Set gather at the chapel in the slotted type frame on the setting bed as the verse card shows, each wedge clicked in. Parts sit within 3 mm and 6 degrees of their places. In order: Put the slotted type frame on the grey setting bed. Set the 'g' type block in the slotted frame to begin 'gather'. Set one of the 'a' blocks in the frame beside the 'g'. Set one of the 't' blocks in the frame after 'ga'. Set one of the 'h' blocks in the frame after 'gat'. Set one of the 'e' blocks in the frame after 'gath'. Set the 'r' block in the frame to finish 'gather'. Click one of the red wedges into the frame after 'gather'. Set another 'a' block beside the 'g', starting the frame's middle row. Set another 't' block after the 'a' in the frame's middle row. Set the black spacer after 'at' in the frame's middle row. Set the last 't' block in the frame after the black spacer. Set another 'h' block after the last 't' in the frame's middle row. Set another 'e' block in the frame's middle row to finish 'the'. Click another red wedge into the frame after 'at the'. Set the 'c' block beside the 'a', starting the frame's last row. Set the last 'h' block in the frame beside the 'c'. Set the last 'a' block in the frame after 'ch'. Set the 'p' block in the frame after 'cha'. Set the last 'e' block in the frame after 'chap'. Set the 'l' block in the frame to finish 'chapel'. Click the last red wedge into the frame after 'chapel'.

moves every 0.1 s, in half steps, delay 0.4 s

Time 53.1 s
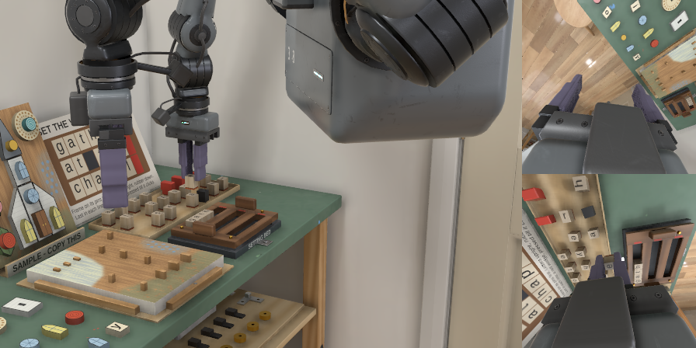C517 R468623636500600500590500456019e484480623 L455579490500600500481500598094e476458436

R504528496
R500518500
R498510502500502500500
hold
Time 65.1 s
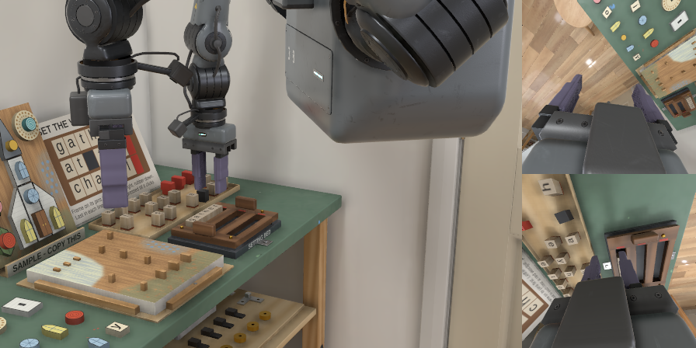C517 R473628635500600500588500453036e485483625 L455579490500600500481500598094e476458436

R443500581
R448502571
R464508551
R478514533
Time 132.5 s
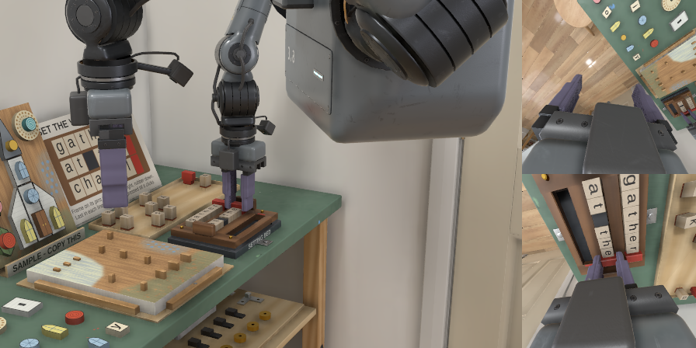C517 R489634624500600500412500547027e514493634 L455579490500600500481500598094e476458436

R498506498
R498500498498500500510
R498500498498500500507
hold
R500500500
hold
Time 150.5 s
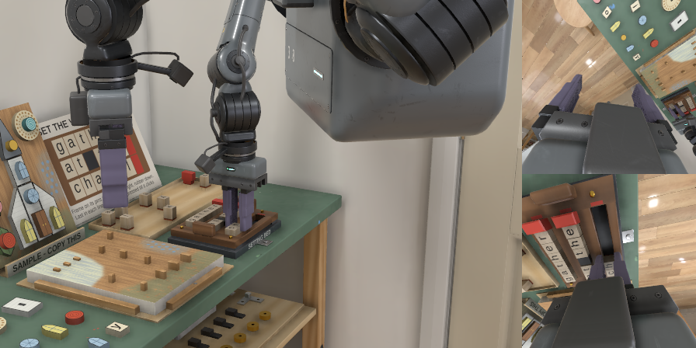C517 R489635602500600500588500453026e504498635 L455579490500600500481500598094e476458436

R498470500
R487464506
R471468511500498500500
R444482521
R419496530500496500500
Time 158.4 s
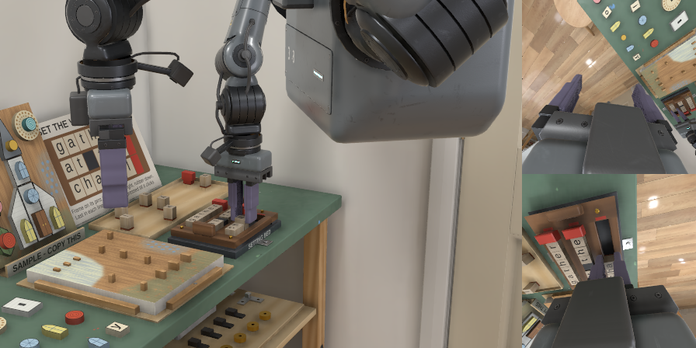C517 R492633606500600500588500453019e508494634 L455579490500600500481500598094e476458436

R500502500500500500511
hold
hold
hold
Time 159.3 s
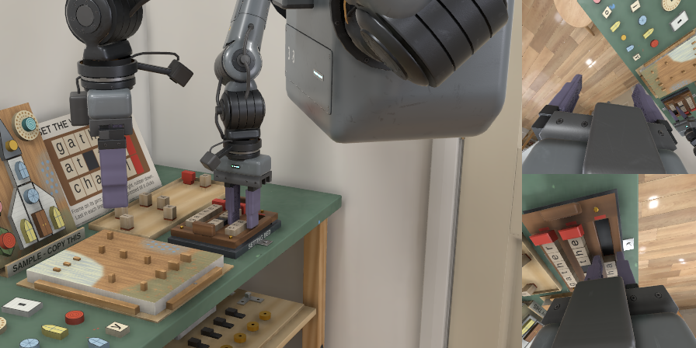C517 R491635606500600500588500453030e507496635 L455579490500600500481500598094e476458436

R500472502500502500500
R496466515500508500500
R489468529500518500500
R481482559500536500500
R474496584500552500500
R468500600500562500500e514500500
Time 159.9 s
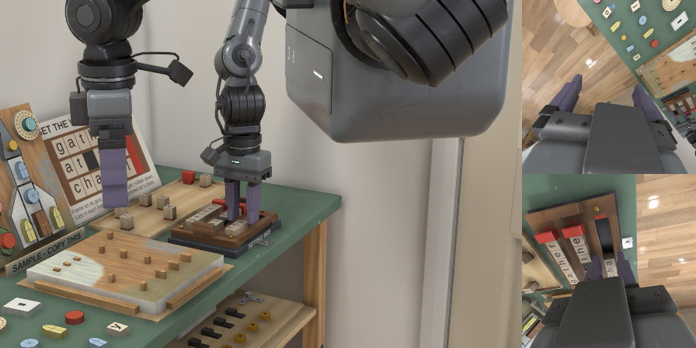C517 R492632606500600500588500453030e508493634 L455579490500600500481500598094e476458436

R464500609500566500500e515510504
R467500611500568500500
R467500611500568500500
R464500609500568500500
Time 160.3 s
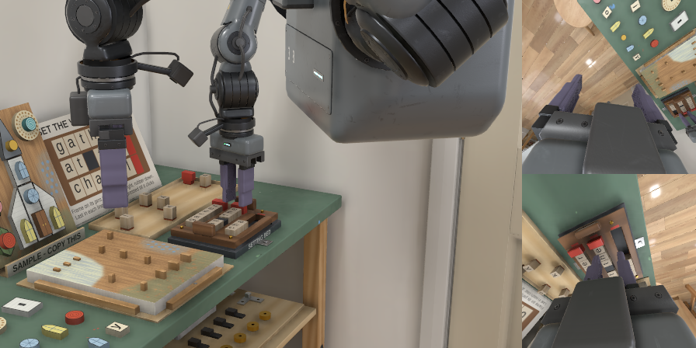C517 R488628618500600500573500431030e511488632 L455579490500600500481500598094e476458436

R465500611502568500500
R465500611502568500500
R464500609502568500500
R466500603502562500500
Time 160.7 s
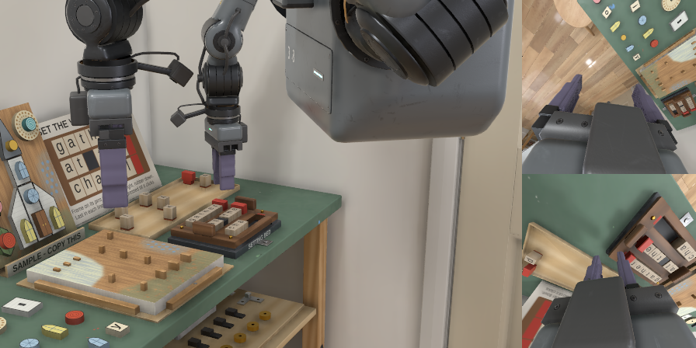C517 R480628643500600499529499404030e513491633 L455579490500600500481500598094e476458436

R470500590500556500500
R480508567500542500500
R487516542502524500500
R494520519502510500500
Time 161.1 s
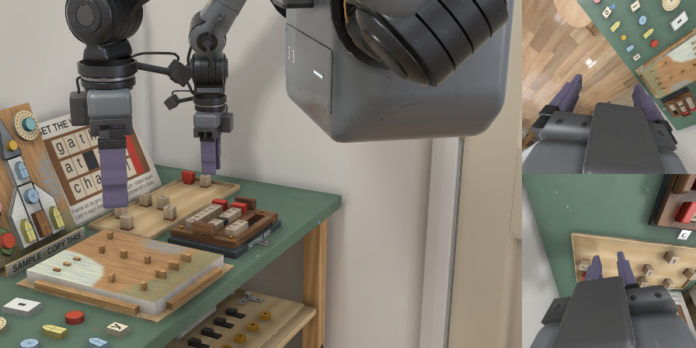C517 R472628667500600500476500403030e509499635 L455579490500600500481500598094e476458436

R501520506
R502514500
R500508500
hold
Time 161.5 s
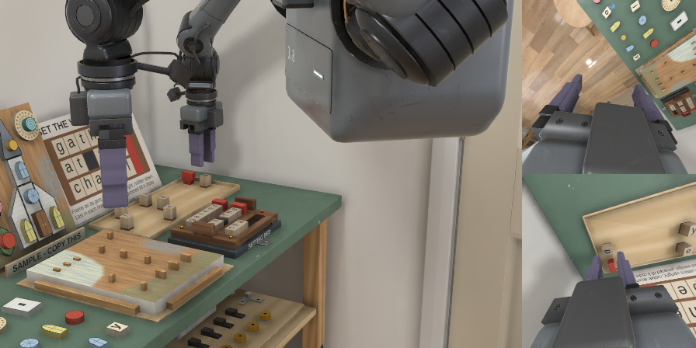C517 R467630683500600499446499416030e502509636 L455579490500600500481500598094e476458436

R500500500
hold
hold
hold
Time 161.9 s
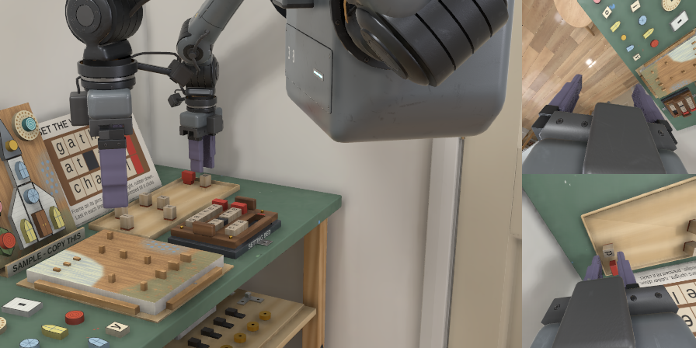C517 R467633683500600500445500416030e501512636 L455579490500600500481500598094e476458436

R500506500
R500514500500496500500
R500518498
R500518498
R500516500
R500510500
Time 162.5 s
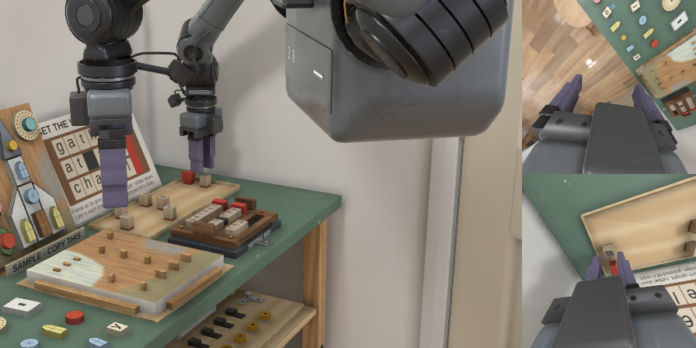C517 R467633683500600500446500416030e501512636 L455579490500600500481500598094e476458436

hold
hold
R498500500500500500470
hold
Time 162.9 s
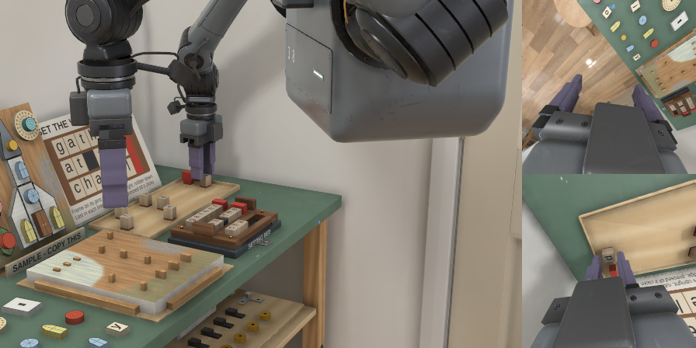C517 R467637683500600500447500415030e500515636 L455579490500600500481500598094e476458436

R500502500
hold
hold
hold
hold
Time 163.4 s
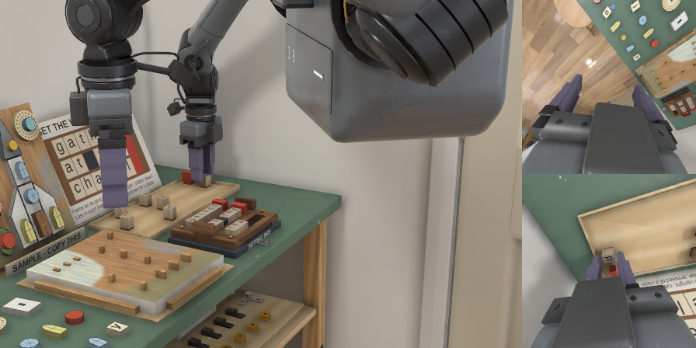C517 R467638683500600500447500415030e499515636 L455579490500600500481500598094e476458436

hold
R500486500
R500470500
R500452502
R500442498e526464501
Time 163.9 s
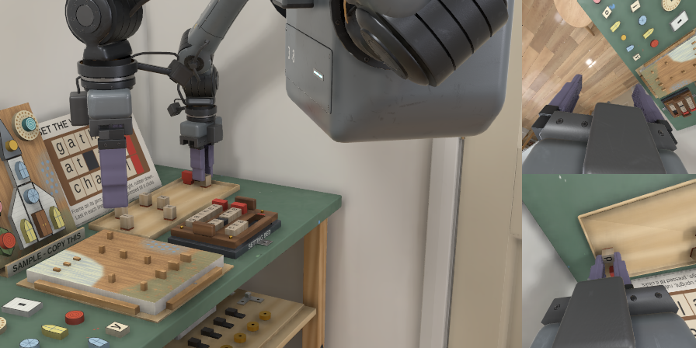C517 R467638683500600500447500415019e499515636 L455579490500600500481500598094e476458436

R505448487500506500500
R513466470500518500500
R522484445500532498500
R529494424500546498500
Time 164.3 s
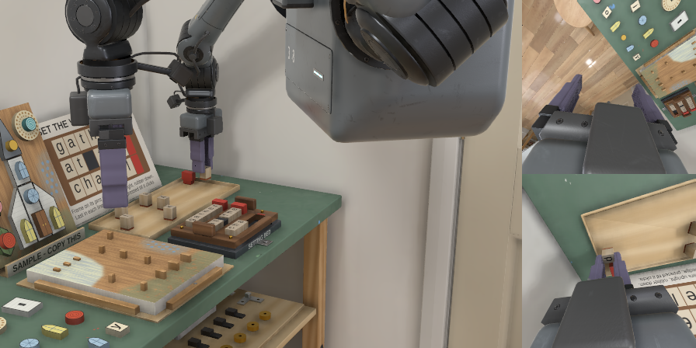C517 R467632683500600500447500415019e502510636 L455579490500600500481500598094e476458436

R535500407500556500500
R541502401498560500500
R540500399498562500500e555478491
R538500399500562500500e555486491
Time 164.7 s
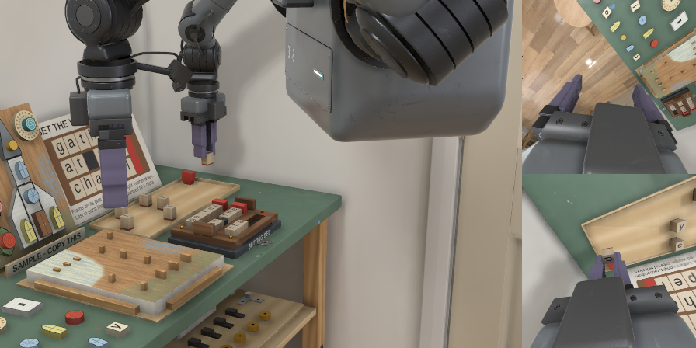C517 R470623676500600500436500423019e509502636 L455579490500600500481500598094e476458436

R538500397500562500500
R540500397498562500500
R540500399498562500500
R538500399500560500500
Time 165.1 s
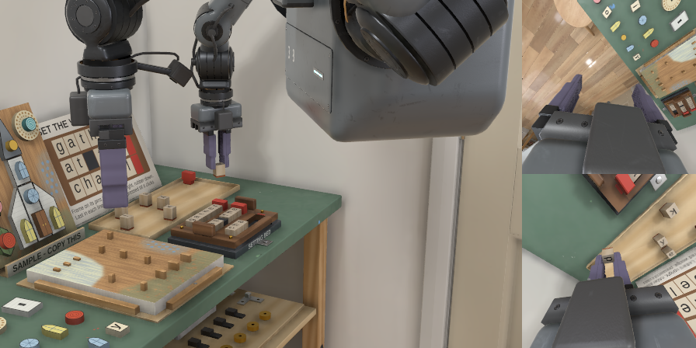C517 R478623655500600500409500459019e521495634 L455579490500600500481500598094e476458436

R535500405500558500500e526502495
R532502416498552500500
R523512439498536500500
R514522464500522500500
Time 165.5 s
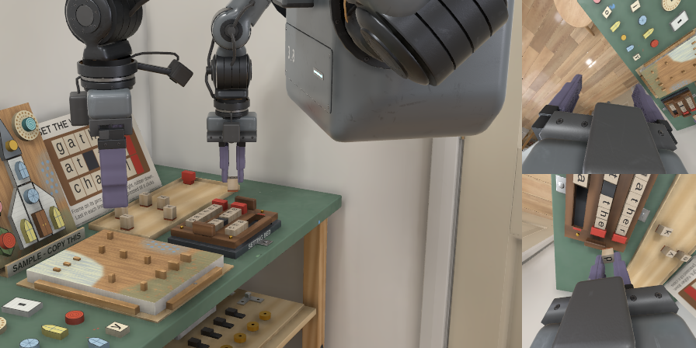C517 R487623632500600500400500506019e530492632 L455579490500600500481500598094e476458436

R506526483500512498500
R502528496
R500520500
R500510500
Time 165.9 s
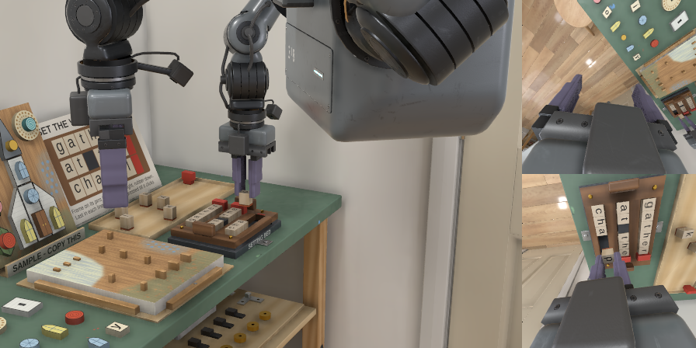C517 R494624614500600500409500542019e534493632 L455579490500600500481500598094e476458436

hold
hold
hold
hold
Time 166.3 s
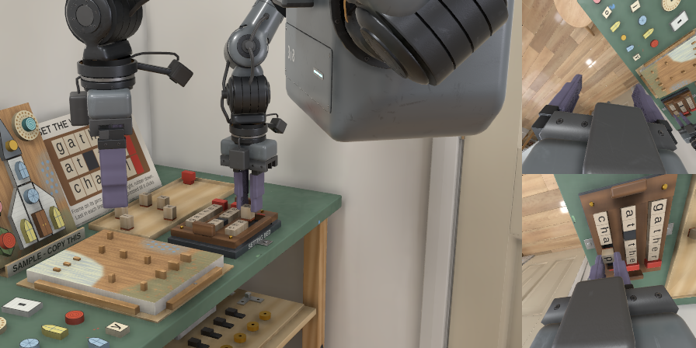C517 R494630611501600500412500547019e530497634 L455579490500600500481500598094e476458436

hold
R500502500
R500506498500498502500
R498508496
R498508496
R498508496
R498510496
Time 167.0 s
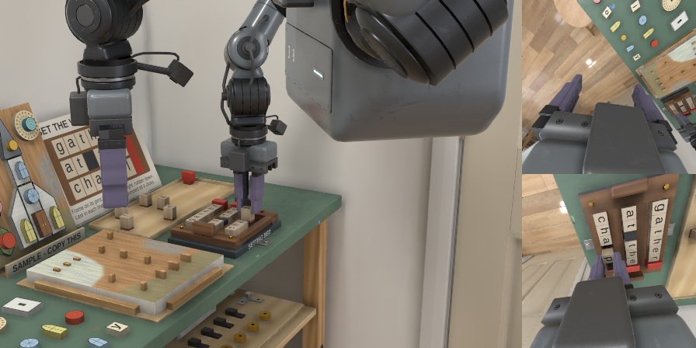C517 R494630611500600500412500547019e529497634 L455579490500600500481500598094e476458436

R498510496
R498510498
R500510498
R500508498
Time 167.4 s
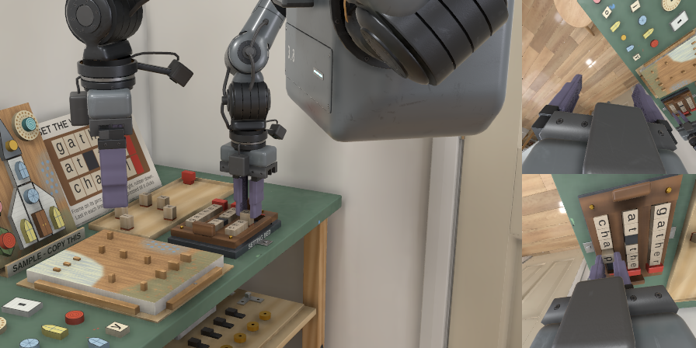C517 R494632611500600500411500546019e528499634 L455579490500600500481500598094e476458436

R498506498
hold
R500502500500500500511
hold
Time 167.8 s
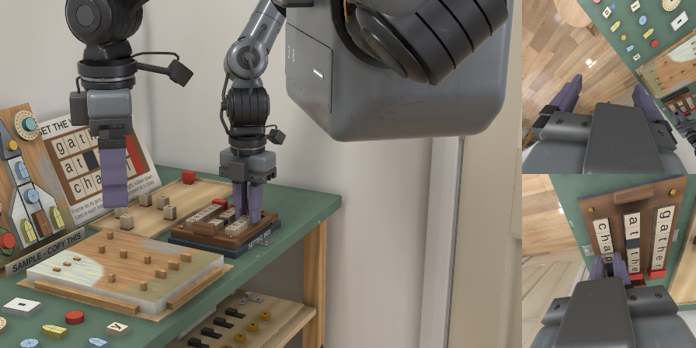C517 R494635610500600500411500546019e526501635 L455579490500600500481500598094e476458436

hold
hold
hold
hold
hold
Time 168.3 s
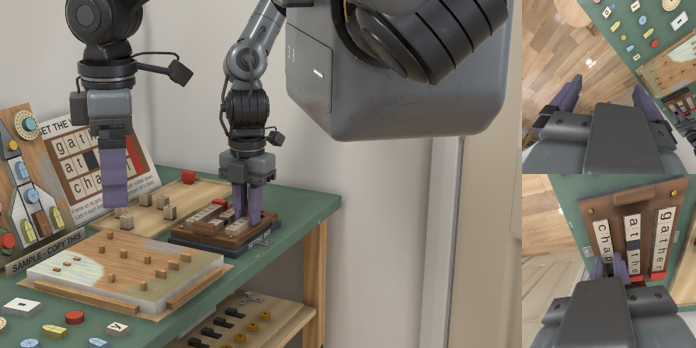C517 R493635610500600500411500546019e525501635 L455579490500600500481500598094e476458436

hold
R500484500e520492496
R498470500
R489466507
R474468519
R452482536
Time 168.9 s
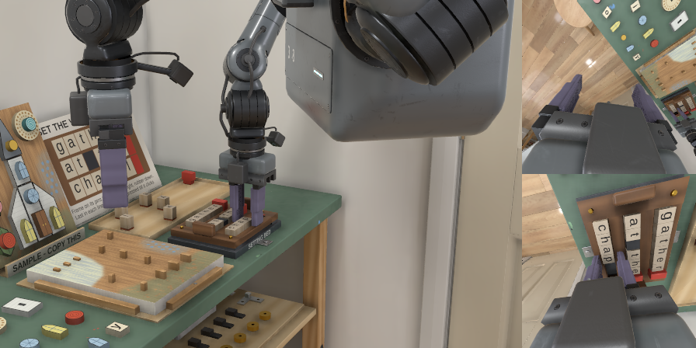C517 R493635610500600500411500546030e525501635 L455579490500600500481500598094e476458436

R429494551
R414500558
R409500565
R407500567
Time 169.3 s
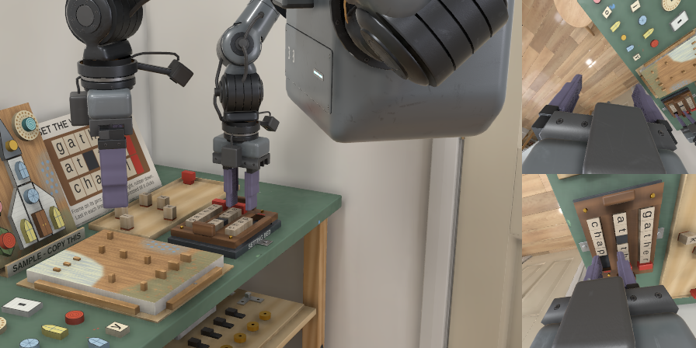C517 R489628613500600500411500546030e529498634 L455579490500600500481500598094e476458436

R407500565e449538508
R407500565e448542506
R407500567
R413500563
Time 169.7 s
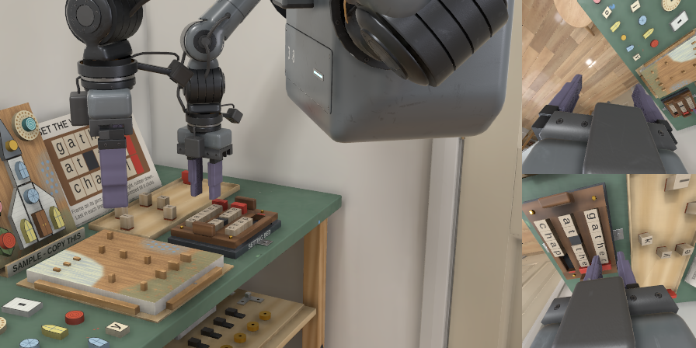C517 R470628627500600500411500546030e521502636 L455579490500600500481500598094e476458436

R424502553
R444508539
R467514524
R485520512
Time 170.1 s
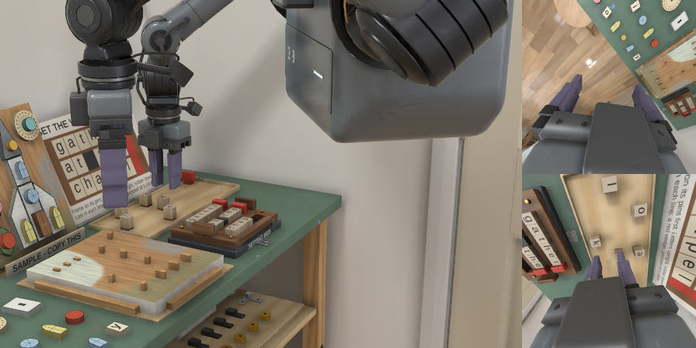C517 R450628641500600500411500546030e509511637 L455579490500600500481500598094e476458436

R496520504
R500514502
R500508500
hold
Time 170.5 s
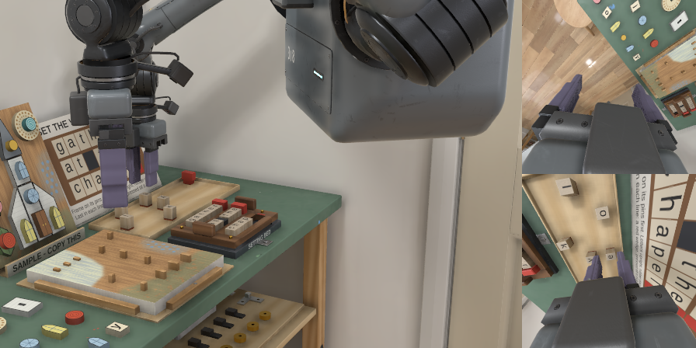C517 R439630649500600500411500546030e499517636 L455579490500600500481500598094e476458436

hold
hold
R502506500500498500500
R502514498500496500500
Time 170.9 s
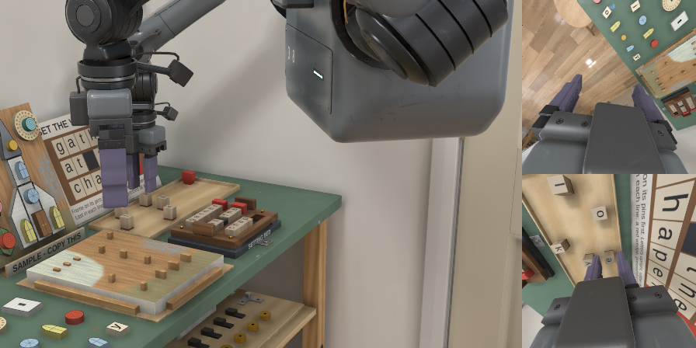C517 R439633649500600500411500546030e497518636 L455579490500600500481500598094e476458436

R500518498
R500518500500498500500
R500514500
R500510500
hold
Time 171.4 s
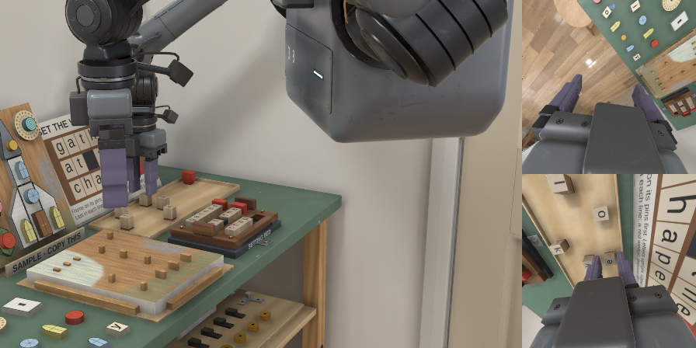C517 R439635649500600500410500545030e496519636 L455579490500600500481500598094e476458436

hold
R500500500500500500470
hold
hold
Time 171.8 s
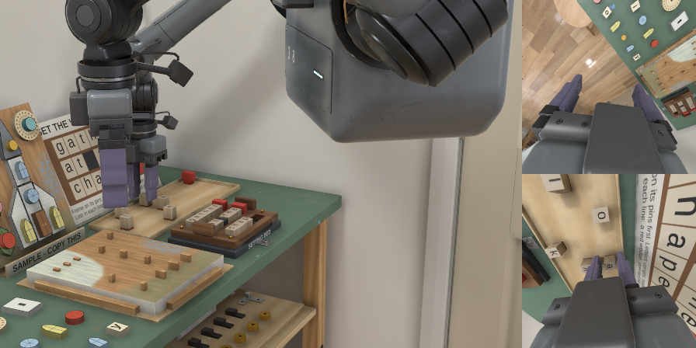C517 R439638649500600500410500544030e495520635 L455579490500600500481500598094e476458436

hold
hold
hold
hold
hold
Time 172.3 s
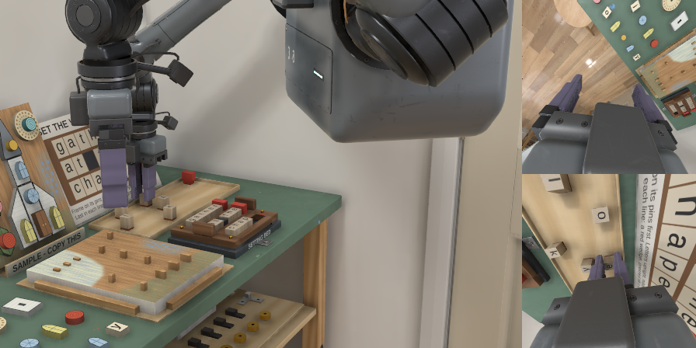C517 R439638649500600500410500544019e495520635 L455579490500600500481500598094e476458436

R500486500
R500470500
R500454502
R502444500500498498500
R505450495498488498500
R515464490498474500500
R534482480500450500500
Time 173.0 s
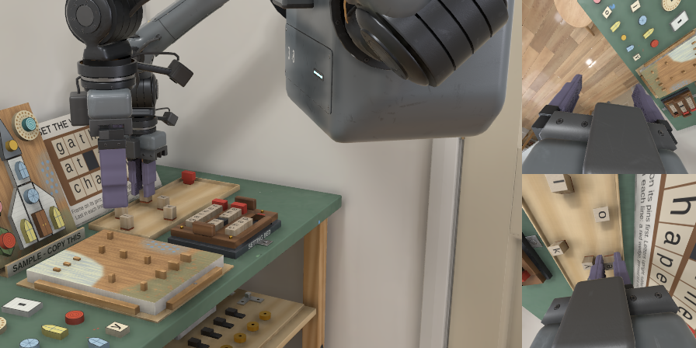C517 R439634649500600500410500544019e496519636 L455579490500600500481500598094e476458436

R549496472500428500500
R557500467500412500500e540472501
R560500465500406500500e546474501
R562500464498404500500
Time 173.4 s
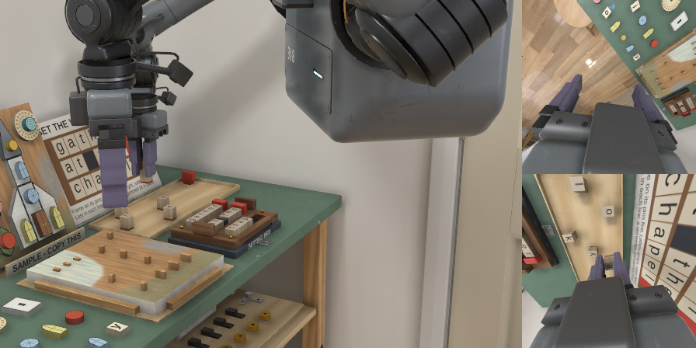C517 R441624648500600500406500535019e502514637 L455579490500600500481500598094e476458436

R562500464498402500500
R562500464500402500500
R562500464500404500500
R562500464498402500500e527466491
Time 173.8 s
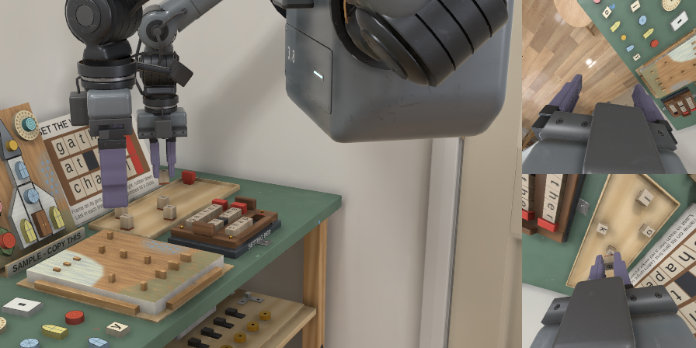C517 R453623641500600500404500472019e511508637 L455579490500600500481500598094e476458436

R562500464498402500500e529470491
R564500464500402500500e525468489
R562500464500402500500e521466489
R562500464498404500500
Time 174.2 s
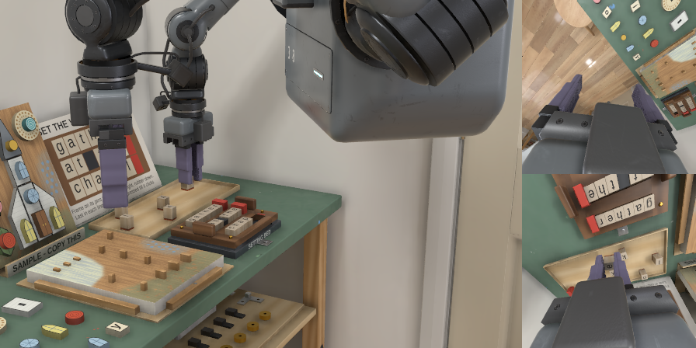C517 R467623633500600500450500414019e518500636 L455579490500600500481500598094e476458436

R562500464498404500500
R558500465500410500500
R551502470500420500500e507482491
R536510478498440500500e504496498
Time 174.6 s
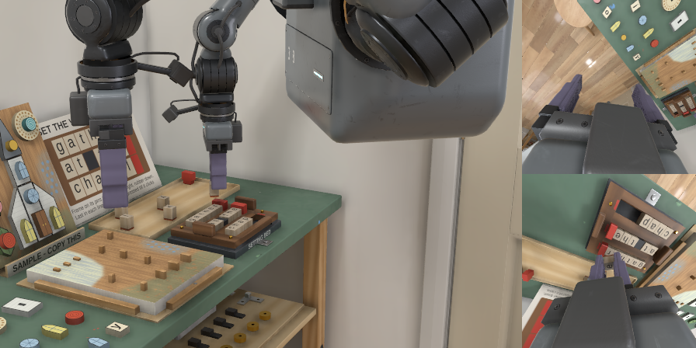C517 R481623625500600500523500403019e524493633 L455579490500600500481500598094e476458436

R523520487498464500500
R511526495500482500500
R504528500
R500520500
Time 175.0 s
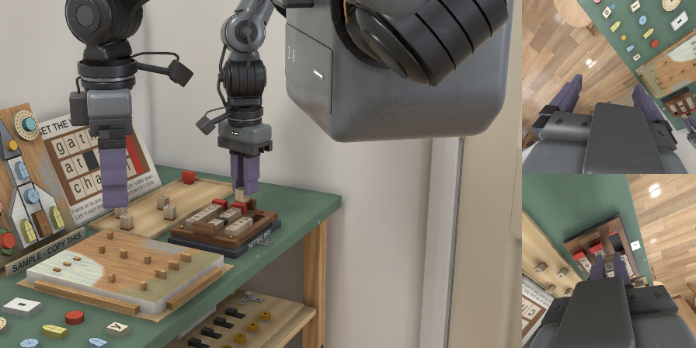C517 R493623617500600500579500439019e525486631 L455580490500600500481500598094e476458436

R498510500
hold
R500500500
hold
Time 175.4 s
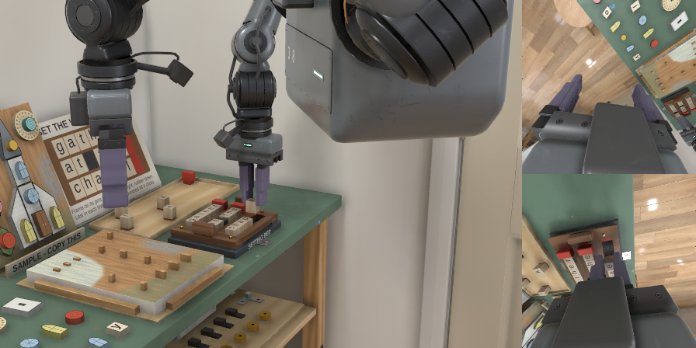C517 R497629615500600500589500454019e523490632 L455579490500600500481500598094e476458436

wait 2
R500502500
R500504500
R500506498
R500508496
R498510496
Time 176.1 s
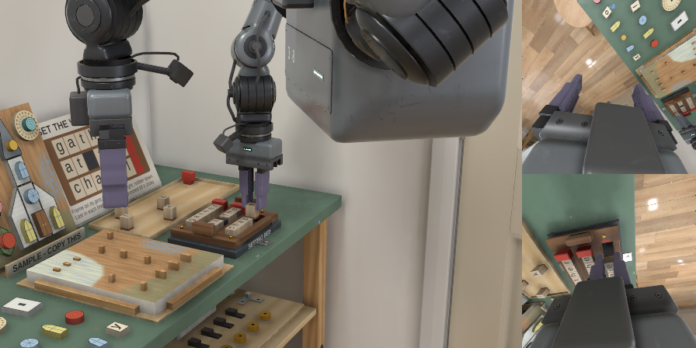C517 R497630615500600500589500454019e522491633 L455579490500600500481500598094e476458436

R497510494
R497512494
R498510496
R498510498
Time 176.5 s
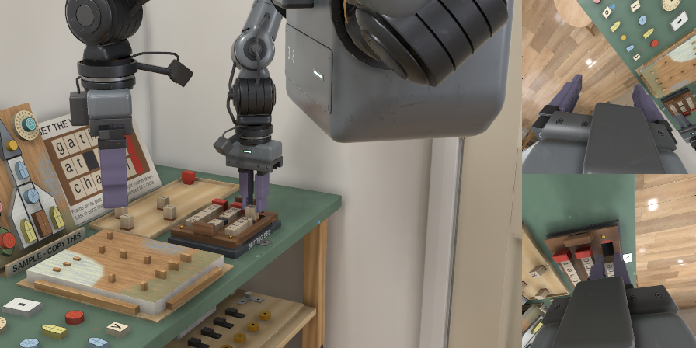C517 R496631615500600500589500454019e521492633 L455579490500600500481500598094e476458436

R500508498
R500506498
R500504500
R500502500500500500511
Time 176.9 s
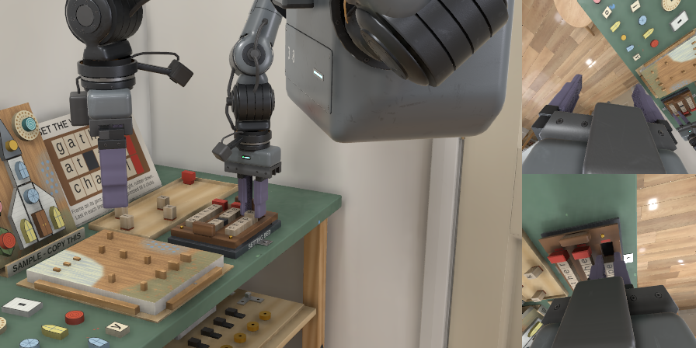C517 R496634614500600500589500454019e519494634 L455579490500600500481500598094e476458436

hold
hold
hold
hold
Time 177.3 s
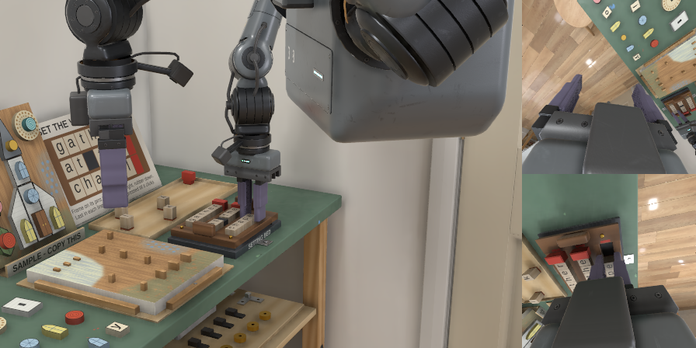C517 R496635614500600500589500454019e518496635 L455579490500600500481500598094e476458436

hold
hold
hold
R500486500
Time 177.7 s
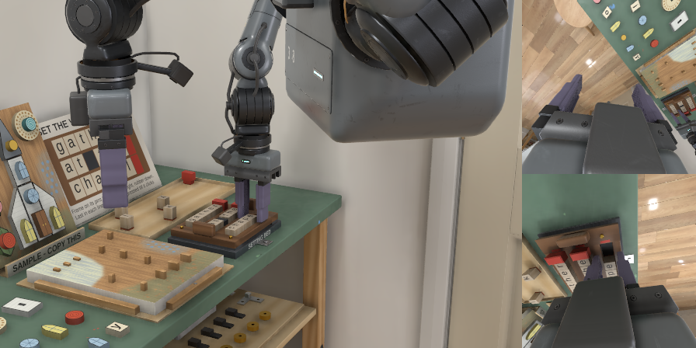C517 R496635614500600500589500454030e518496635 L455579490500600500481500598094e476458436

R498472500
R484466504
R464468504e511490495
R434482506500502500500e496512504
R406496509e471534511
R387500511500502498500e455548515
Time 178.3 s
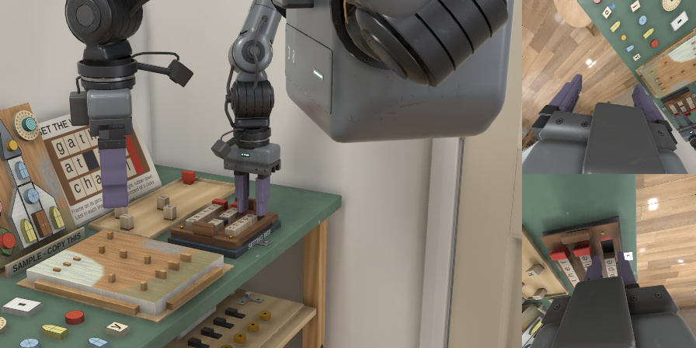C517 R495631614500600500589500454030e520493634 L455579490500600500481500598094e476458436

R377500514
R375500513502502500500
R377500513
R383500512500502500500
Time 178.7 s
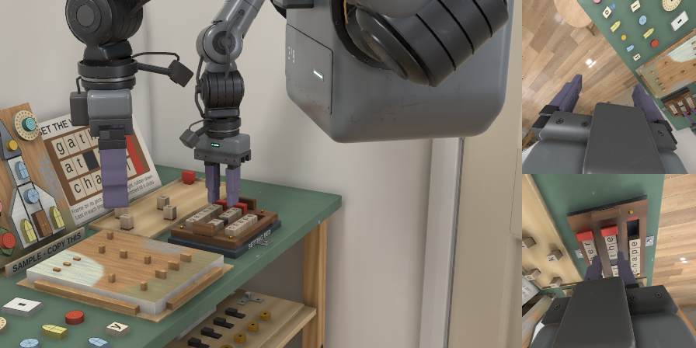C517 R479628616500600500588500453030e518495634 L455580490500600500481500598094e476458436

R394502510
R426508507500502500500
R456516503
R480520502
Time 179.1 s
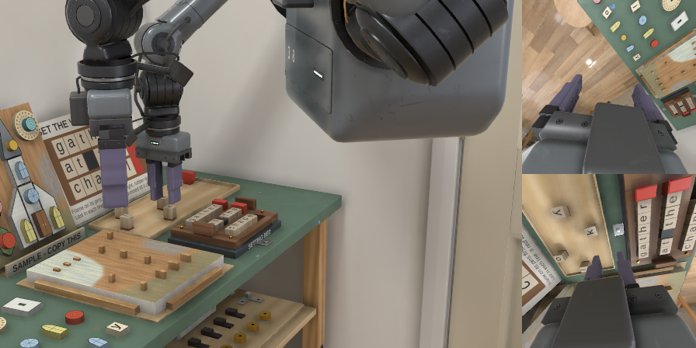C517 R451628619501600500588499452030e505507637 L455579490500600500481500598094e476458436

R494520503502500502500
R500514502
R502508500
hold
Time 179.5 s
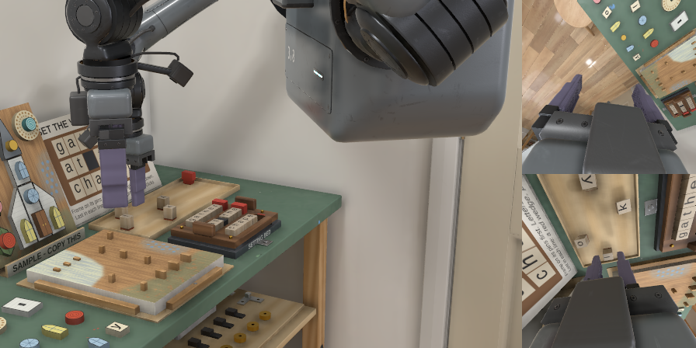C517 R436630620501600499587499450030e495517635 L455579490500600500481500598094e476458436

hold
hold
R500506502
R500514502
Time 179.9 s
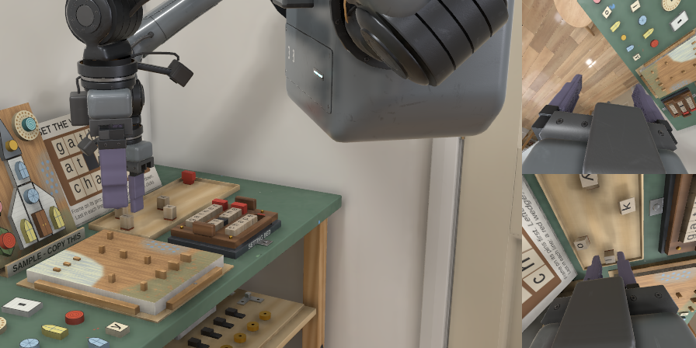C517 R436633620500600500587500450030e494519635 L455579490500600500481500598094e476458436

R500518500
R500518500
R500514500
R500510500
hold
